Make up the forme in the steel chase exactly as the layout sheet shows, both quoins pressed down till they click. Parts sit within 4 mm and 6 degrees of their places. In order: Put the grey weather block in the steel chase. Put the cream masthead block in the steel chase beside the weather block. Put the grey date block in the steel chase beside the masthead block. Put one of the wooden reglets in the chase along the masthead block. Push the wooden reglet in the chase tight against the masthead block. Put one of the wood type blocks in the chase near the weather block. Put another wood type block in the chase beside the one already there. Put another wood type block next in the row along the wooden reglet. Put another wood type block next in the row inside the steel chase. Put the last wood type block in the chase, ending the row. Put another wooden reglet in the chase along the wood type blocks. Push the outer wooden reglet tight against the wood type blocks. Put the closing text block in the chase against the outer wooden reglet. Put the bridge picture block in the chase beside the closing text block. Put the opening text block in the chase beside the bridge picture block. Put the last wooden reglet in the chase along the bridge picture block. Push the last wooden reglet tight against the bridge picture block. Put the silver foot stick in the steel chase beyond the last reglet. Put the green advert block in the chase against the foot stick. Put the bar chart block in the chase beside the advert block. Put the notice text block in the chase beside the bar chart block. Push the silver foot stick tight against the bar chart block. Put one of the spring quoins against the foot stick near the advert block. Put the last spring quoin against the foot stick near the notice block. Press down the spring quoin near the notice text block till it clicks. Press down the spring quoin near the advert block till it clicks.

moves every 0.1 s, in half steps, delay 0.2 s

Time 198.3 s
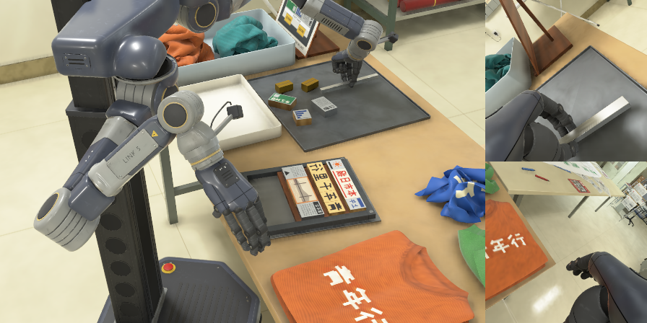C537 R490700467500600500572500431096t515488623i521606624m504606625r487607622l472604602e411697471 L573754695501600500535500406010t515468625i524443625m507443626r491459558l479459553e515665687

L480456403500536500500e497454495
L479482384500544498500r500499499e508470485
L478494377500546498500e515480479
L478498377499546498500e523488471
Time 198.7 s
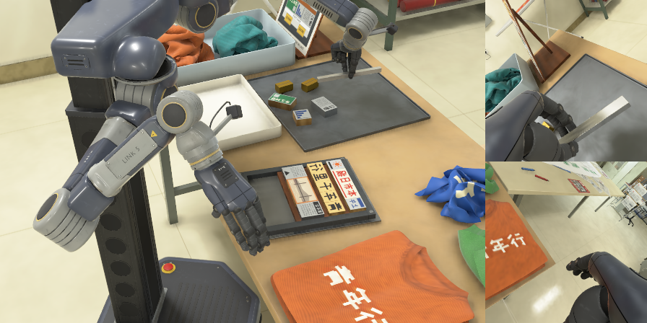C537 R490700467500600500572500431096t515488623i521606624m504606625r487607622l472604602e411697471 L569742676501600500510500400010t515468625i524443625m507443626r490458557l478459551e514654687

L478498377499546498500e526492467
L476500379498546500500e530498462
L476500379498546500500e534500455
L477498379499548498500e535502447
